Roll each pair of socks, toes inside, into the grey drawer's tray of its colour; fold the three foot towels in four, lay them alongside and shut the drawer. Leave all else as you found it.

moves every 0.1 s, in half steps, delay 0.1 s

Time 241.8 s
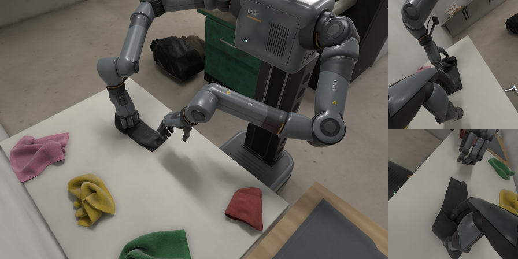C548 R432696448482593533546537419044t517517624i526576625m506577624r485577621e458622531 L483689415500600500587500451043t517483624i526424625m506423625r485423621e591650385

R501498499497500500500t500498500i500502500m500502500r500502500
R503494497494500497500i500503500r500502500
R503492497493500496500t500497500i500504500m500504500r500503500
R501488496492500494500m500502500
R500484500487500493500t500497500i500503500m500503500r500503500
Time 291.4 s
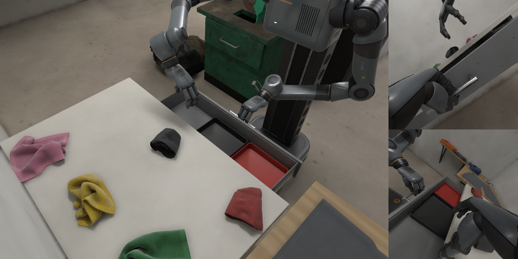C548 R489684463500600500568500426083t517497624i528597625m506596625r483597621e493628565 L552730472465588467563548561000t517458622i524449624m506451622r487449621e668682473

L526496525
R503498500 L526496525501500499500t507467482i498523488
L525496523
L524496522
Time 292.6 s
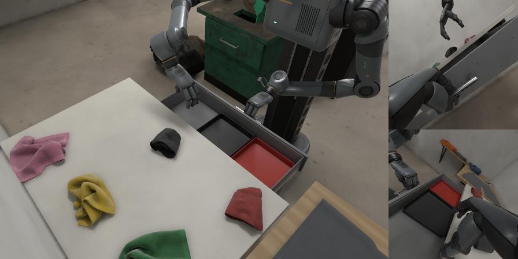C548 R490684463500600500568500426083t517497624i528597625m506596625r483597621e493628565 L559730478466589469565546561000t517458622i524449624m506452622r487449621e673680475

L501498501t505479491i499514494m500504498r500506497
L501498501t502493497i500505498m500501499r500502499
Lt500500499i500499500m500499500r500499500
Lt500500499i500499500m500498500r500498500
R500500503 Lt500501500i500498500m500498500r500497500
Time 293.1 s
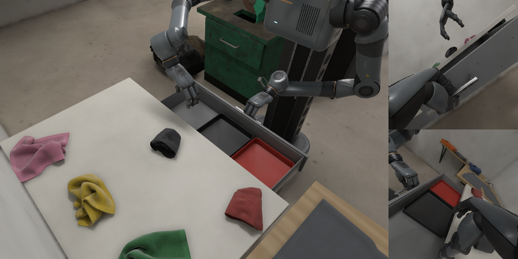C548 R490683463500600500568500426083t517497624i528597625m506596625r483597621e493628565 L559730478466589469565546561000t517460622i524448625m506451622r487449621e673680475

Lt500501500i500498500m500497500r500497500
R500498500 Lt500505501i501492500m500492501r499492500
Lt500514501i501485500m500488501r499485501
L500500500t500514501i501486500m500482501r499489499
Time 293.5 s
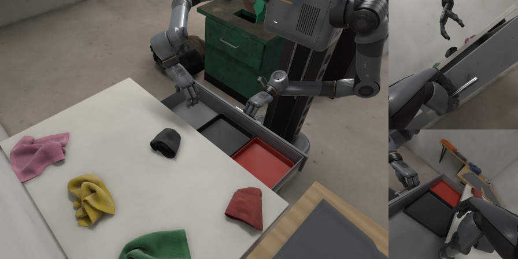C548 R490683464500600500568500426083t517497624i528597625m506596625r483597621e493628565 L559730478466589468565546561000t517463622i524445625m506447623r487444621e673680475

Lt500509500m500487501r499490500
Lm500493501r500496500
Lt500501500m500497501
L500498497m500497501r500499500
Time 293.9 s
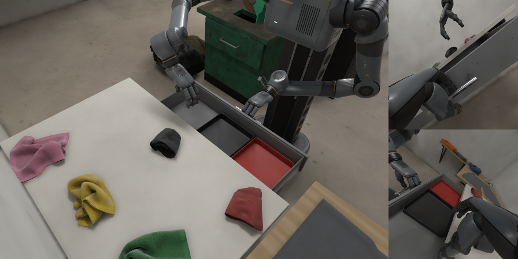C548 R490683464500600500568500426083t517497624i528597625m506596625r483597621e493628565 L559730478466589468565546561027t517475623i526431625m506432624r485431621e673680475

L501484499
L501468499501500499500t500501500i500499500m500496501
L503462500
L503462500501500499500m500496501
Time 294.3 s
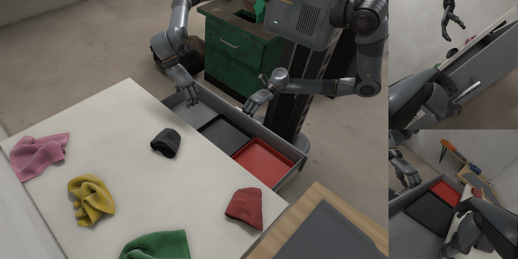C548 R490683464500600500568500426083t517497624i528597625m506596625r483597621e493628565 L559726478466589469565546561028t517476623i526430625m506432624r485430621e674680475

L503460500m500496500e506498497
L503460500501500499500t500501500m500496500r500499500
L503462500
L503464500501500499500m500501500
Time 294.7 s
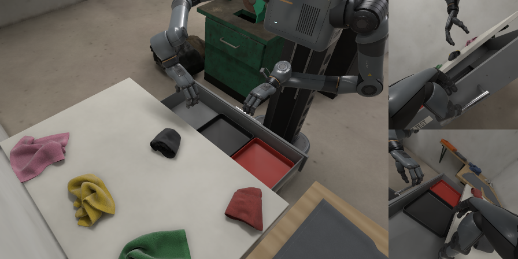C548 R490683464500600500568500426083t517497624i528597625m506596625r483597621e493628565 L560717478467590470565545561032t517477623i526430625m506427625r485430621e676679475

L501478501
Lm500503500
hold
L500500500
R501500499m500501500 L501496499500502497500t500501500i500498500m500499500r500499500
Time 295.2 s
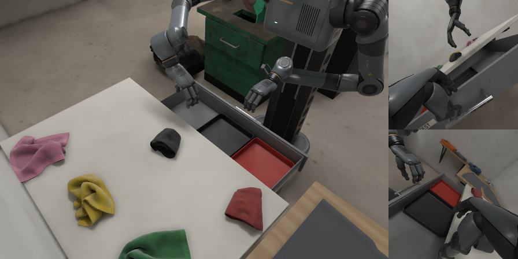C548 R490683464500600500568500426083t517497624i528597625m506596625r483597621e493628565 L560714479468590470565544562031t517477623i526430625m506429625r485429621e676679476

R507500499500498500500 L503484494502506496500
R510500499500496500500t500499500i500501500r500501500 L505472485504510496500t500503500i500497500m500497500r500497500
R514500497500494500500m500501500 L510460473507514493500i500497500m500497500r500497500
R517500495500492500500t500499500i500501500m500502500r500502500 L512450466507518490500t500503500e522480457
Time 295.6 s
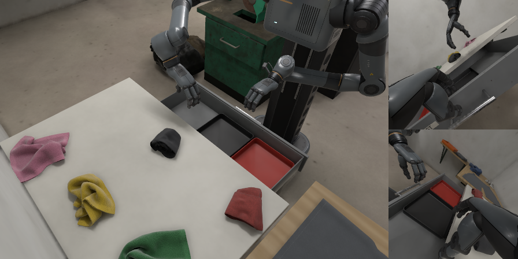C548 R491683463500600500569500427084t517496624i528597625m506597625r483597621e493628564 L561710477469591473569541559034t516478623i526428625m506428625r485428621e678678475

R521498493500490500500t500499500i500501500 L515444461507522490500t500504500i500496500m500496500r500496500e521474444
R524498493500490500500t500498500i500502500m500502500r500502500 L515442455507524490500t500503500i500498500m500498500r500498500
R526500495500490500500 L518446452507526487500t500506500i500495500m500495500r500495500
R527500496500488500500t500498500i500502500m500502500r500502500 L517454454506526489500t500502500i500498500m500498500r500498500e521464447
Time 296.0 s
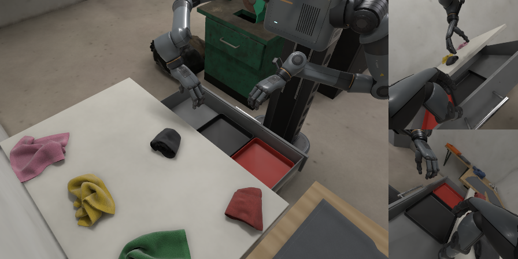C548 R495683462500600500573500432088t517495624i528599625m506599625r483599621e493628563 L564699469472595483580532550042t516482623i526424625m506424625r485424621e683673463

R528500495500488500500 L514470465503520492500t500506500i501494500m500494500r499494500e524504557
R527500494500490500500 L507488482e514532633
R518498499500492500500 Le501524599
R508498500 Lr500498500
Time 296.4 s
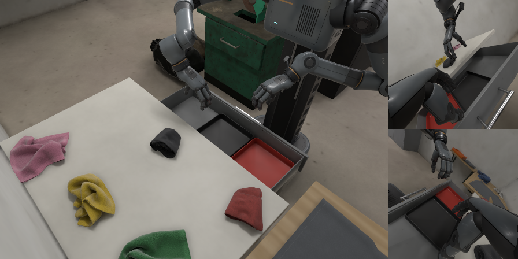C548 R501684461500600500579500439092t517493623i529601625m506601625r483600621e493629561 L567692462476597490589526539052t516487623i527419625m506419625r484419621e687672471

R501502499 Le500480419
L499502499501500499500
R499500499
R500498500 L501500501e500520586
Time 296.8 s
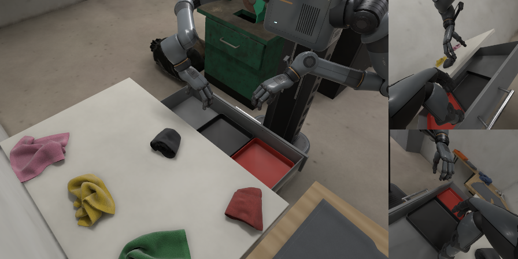C548 R502684461500600500580500440092t517493623i529601625m506601625r483600621e493629560 L567693462477597490589526539055t516489623i527418625m506418625r484417621e687670464

R500498503 Le499520589
hold
hold
hold
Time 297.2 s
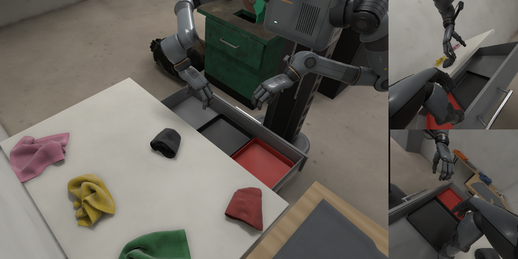C548 R502683461500600500580500440092t517493624i529601625m506601625r483600621e493629560 L567692462477597490589525539055t516489623i527418625m506418625r484417621e687673475

R500500500 L500500500 B504500500
B515500499
L497500500 B528500497
B540500494
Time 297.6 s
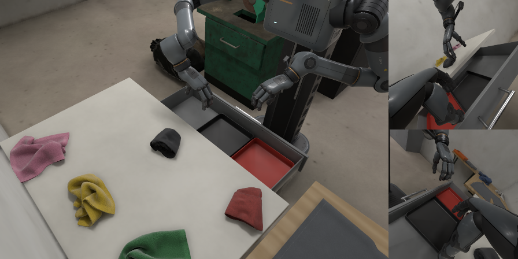C548 R501683460499600500580500440092t517493624i529601625m506601625r483600621e491629558 L566692461476597490589526539055t516489623i527418625m506418625r484417621e685673473

B550500492
L497502497500500500500 B557499491
B562499490
B563499491
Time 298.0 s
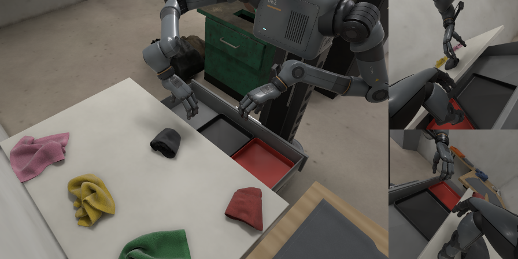C548 R484683447500600500579500438092t517493624i529601625m506601625r483600621e478629546 L550693446476597490589526537055t516489623i527418625m506418625r484417621e670673457

B562499493
B558500494
B551500495
B541500495
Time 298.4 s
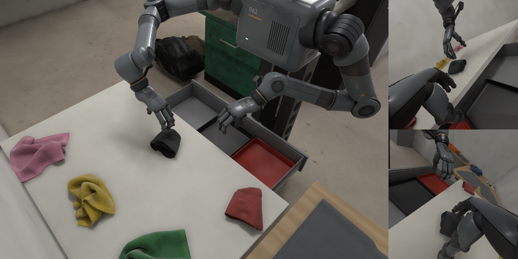C548 R463684431500600500577500436092t517493624i529601625m506601625r483600621e459629530 L528693429476597491590525535055t516489623i527418625m506418625r484417621e649673437

B529500495
B516500497
hold
hold
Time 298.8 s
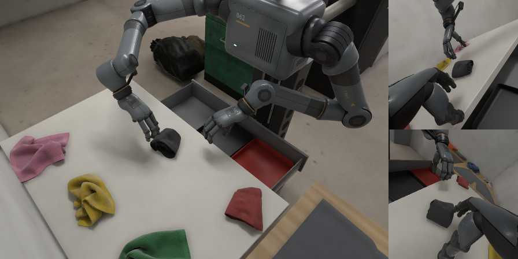C548 R452684423500600500576500436092t517493624i529601625m506601625r483600621e450629522 L517693420476597491591525534055t516489623i527418625m506418625r484417621e639673427

hold
hold
hold
hold
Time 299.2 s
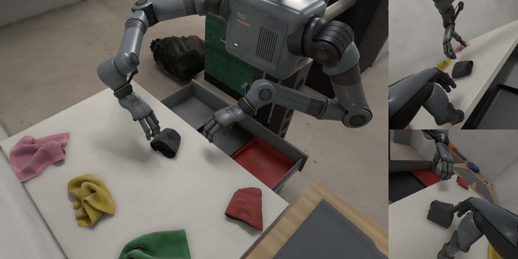C548 R453683423500600500576500435092t517493624i529601625m506601625r483600621e450629523 L518692421476597491591526534055t516489623i527418625m506418625r484417621e639673427

hold
hold
R503500500500498500500 L492500485
R506502500500496500500m500501500r500501500 L485502467t500502500i500498500m500498500r500498500
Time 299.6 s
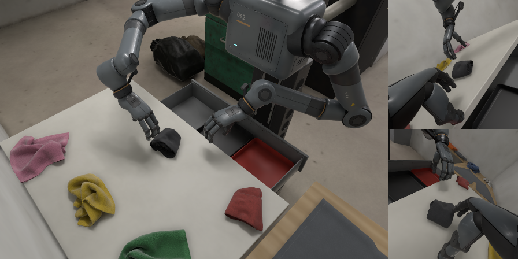C548 R453683423500600500576500435092t517493624i529601625m506601625r483600621e450629523 L518693420476597491591526534055t516489623i527418625m506418625r484417621e639673427

R507504498500496500500 L479502453500502500500t500503500i500497500m500497500r500497500
R510504498500494500500t500499500i500501500r500501500 L477500446t501502500i500498500m500498500r500498500
R511502500500492500500r500501500 L480500443500504500500t501505500i500495500m500495500r500496500
R514502500500492500500t500499500i500501500m500501500r500501500 L482500443500504500500t500502500i500498500m500498500r500499500
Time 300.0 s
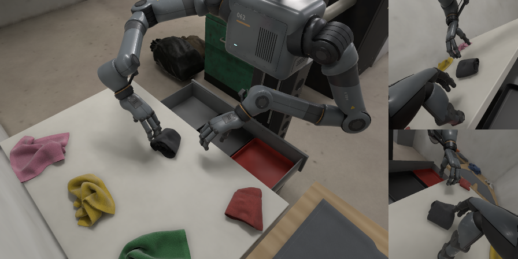C548 R455684423500600500579500438092t517492623i529601625m506601625r483601621e450630522 L514693411476597491591525533059t516491623i527415625m506415625r484415621e635674421

R515504498500492500500 L488498448500506500500t500506500i501494500m500494500r499494500
R515504498500490500500t500499500i500501500m500501500r500501500 L497496451499510499500t500502500i500499500m500498500r500498500
R517504499500490500500m500501500 L505492450500514497500t500507500i501494500m500493500r499493500
R518504501500490500500t500499500m500502500r500502500 L511488447503516494500t500502500i500499500m500498500r500499500
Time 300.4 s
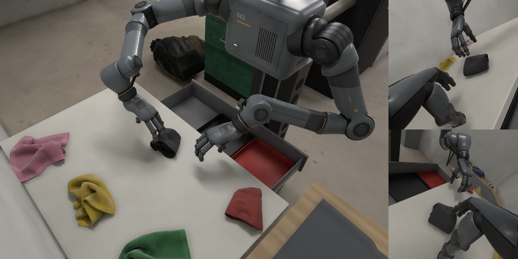C548 R458685423499600500583500444094t516491623i529602625m506602625r482602621e450631521 L511693400476597493593525528069t517496623i527411625m506410625r484410621e633671411

R518504501500490500500m500501500r500501500 L517486447501520493500t500507500i501493500m500494500r499494500
R517504499500488500500t500499500i500501500m500501500r500501500 L522488447501524490500t500502500i500498500m500499500r500498500
R518504498500488500500m500501500r500501500 L525488447501526490500t500507500i501493500m500493500r499493500
R520506499501488499500t501498500 L528488447501524490500t500502500i500498500m500498500r500498500
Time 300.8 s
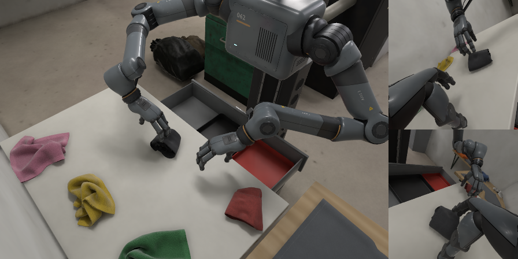C548 R461686423499600500587501451096t516491623i529603625m506603625r482603621e450631519 L515691388481598497597519514079t517501623i528405625m506406625r483406621e637660396

R520506499500488500500m500501500r500501500 L529492451501524490500t500506500i501494500m500493500r499493500
R518504501500488500500i500502500m500501500r500501500 L528494455501522493500t500502501i500498500m500497500r500497500
R518504501500490500500i500502499m500501500 L528498455501522493500t500505500i500495500m500494500r500495500
R518504498499490499500t500499500i500502499m500502500r500501500 L531502455500522492500m500497500
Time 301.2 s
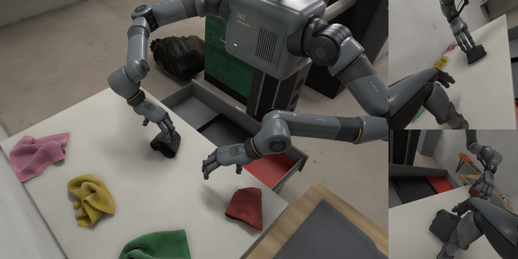C548 R466687423499600500591501459096t517489622i529603625m506604625r482605621e450633517 L521689377487599500599513496090t516507623i528400625m506400625r483400622e640644386

R518506498499490499500 L534502455500522492500t500504499i500496499m500496499r500496500
R517504499500490500500r500501500 L537504455500522492500
R514504500500490500500i500501500 L535504456500522492500t500503499i500498499m500497499r500497500
R513504501500492500500i500501500r500501500 L537504458498520493500t501501500i500499500m500499500r500499499
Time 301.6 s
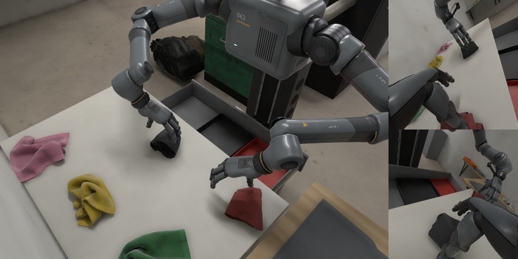C548 R469688422500600500594500466096t517488622i529605624m506606625r482606621e451634515 L529689367493600501598507480096t516510623i529396624m506396624r482396622e641633382

R511504500500492500500 L534504461498520493500t501502499i500498499m500498500r500498500
R511502500500492500500 L531506466498518493500
R508502500 L526506472497514494500
R506502500500496500500 L520504478498510496500i500499500
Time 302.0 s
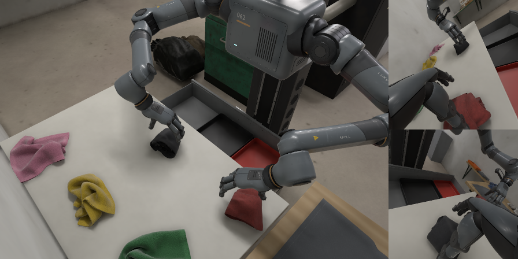C548 R472689422500600499596500472096t517488622i529606624m506606625r482607621e451634514 L536690358498600501594502465096t517513622i529395623m506394624r482393621e640631380

R504500501 L512502490
hold
R500500500
hold
